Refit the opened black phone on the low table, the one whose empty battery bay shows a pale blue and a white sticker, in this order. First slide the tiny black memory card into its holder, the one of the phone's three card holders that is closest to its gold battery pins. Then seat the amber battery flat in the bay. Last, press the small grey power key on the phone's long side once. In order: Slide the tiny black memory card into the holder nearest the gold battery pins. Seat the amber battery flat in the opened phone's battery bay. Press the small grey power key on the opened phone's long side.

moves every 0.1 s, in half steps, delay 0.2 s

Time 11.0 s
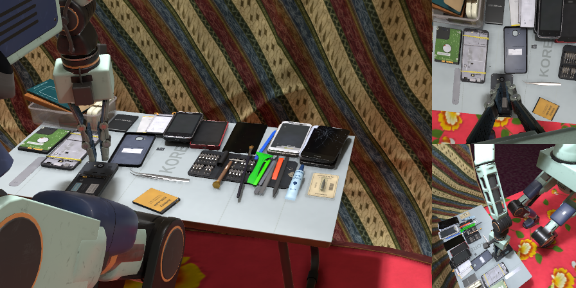C529 R437646515505599511600495503011e474503485

R479512484494528495500
R484512488495522496500
R490508494
hold
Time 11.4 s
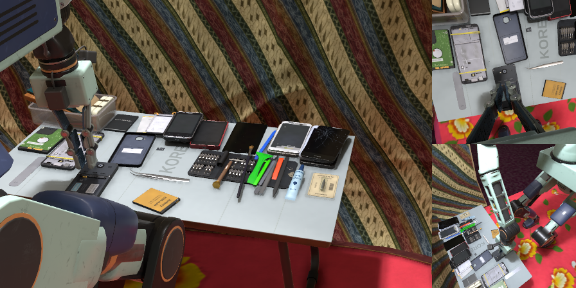C529 R431649511512599504597489479011e470507487

R500502500500500500500
hold
R502498501500498500517
R506490505504492501500
R514484512509482502500
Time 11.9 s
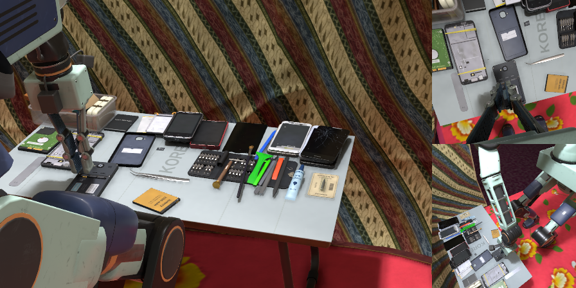C529 R431649511512599504597489478011e469508488

R520484517512474505500
R524486521513468506500
R527490521512464508500
R528492522512464508500
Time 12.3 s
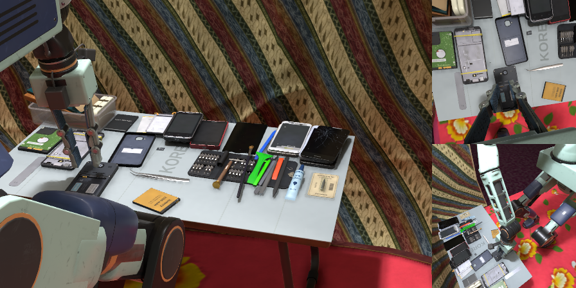C529 R434646513508599512599492493028e474503485

R530492521513464509500
R528492522513464509500
R530494523511464509500
R530496523509464508500
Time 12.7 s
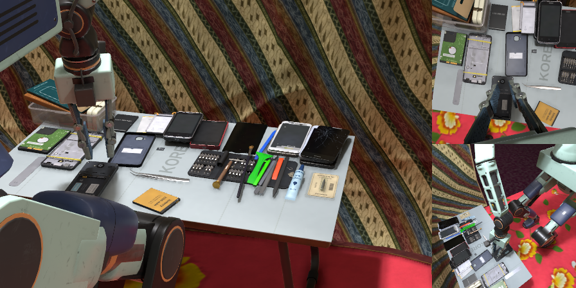C529 R441644519496597523597498522028e481500480

R530496526509464508500
R530496526509462508500
R531496525509462508500
R530496523509464508500
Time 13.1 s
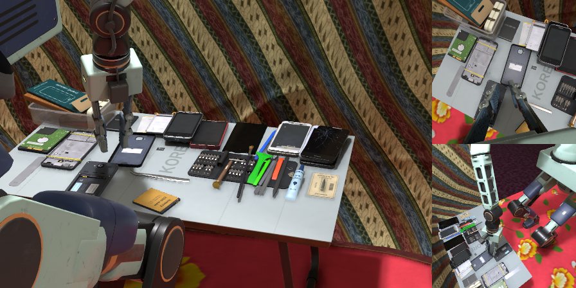C529 R447643524483595527587502549028e483497478

R531498525506464508500
R530500526505462507500
R530500526506462505500
R529500525505462504500
